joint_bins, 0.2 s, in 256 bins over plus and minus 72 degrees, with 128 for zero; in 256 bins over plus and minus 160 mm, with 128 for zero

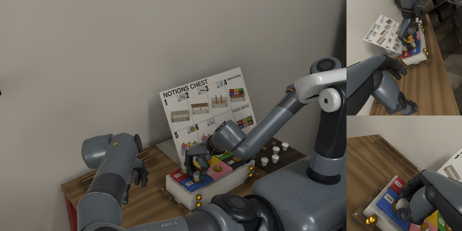R joints 102 56 -107 132 48 -61 103, 496 1 118, 0 0 -100, 98 19 0, 19, tips 13 27 123, 25 61 124, 6 64 125, -13 41 58. L joints 90 116 -83 136 125 -51 -28, 438 261 209, 1 0 -100, -52 85 0, 66, tips 17 -6 124, 27 -88 125, 6 -88 125, -13 -40 67. Torso joints 590. Base. Camera -333 623 936, 73 -47 -50, -54 -84 0

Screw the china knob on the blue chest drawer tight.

129 122 130 126 134 115 144 12 128 128 128 128 128 128 128 128 128 128 129 127 128 128 128 128 128 128 128 175 128 128 128 128 128 128 128 128 128 128 128 128 128 128 128 128
